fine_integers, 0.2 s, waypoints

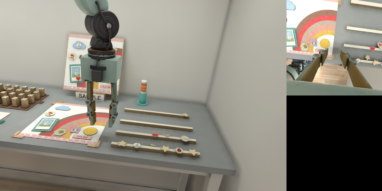R 430 -520 85, 0 0 -100, -4 -100 0, 57. Camera -198 -687 464, 92 3 -39, 6 -99 8
43046,-52034,8489,31383,-577,18,5730

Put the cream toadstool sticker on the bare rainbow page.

44070,-57075,8361,31239,-722,50,5729
